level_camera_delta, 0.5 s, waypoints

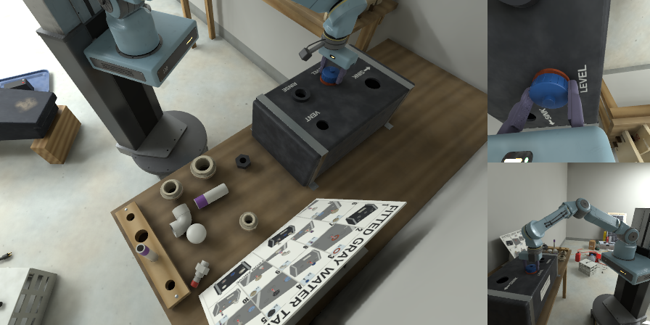R 244 538 654, 0 100 0, -66 0 76, 53. Camera 729, 0 86 51, 100 1 0

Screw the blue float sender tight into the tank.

R499499501500493500512
